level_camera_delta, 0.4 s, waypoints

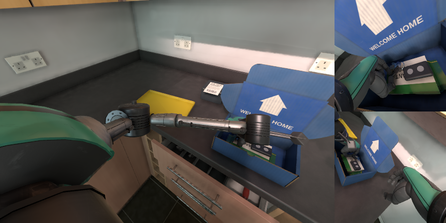R 476 281 143, 0 97 25, 4 -25 97, 30, tips 15 25 124, 21 69 125, 4 70 126, -13 70 121, -28 72 110. L 257 430 329, 3 99 10, -31 10 -94, 0, tips 18 -34 107, 19 -53 108, 7 -45 64, -10 -43 58, -21 -41 52. Base. Head 38 37. Camera 458, -3 65 76, 100 4 0

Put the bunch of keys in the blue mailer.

R500500500t500500500i500500499m500500500r500500500 L497500499500500500508t500506500i499492500m500500502r500501501l500501501 B500500500
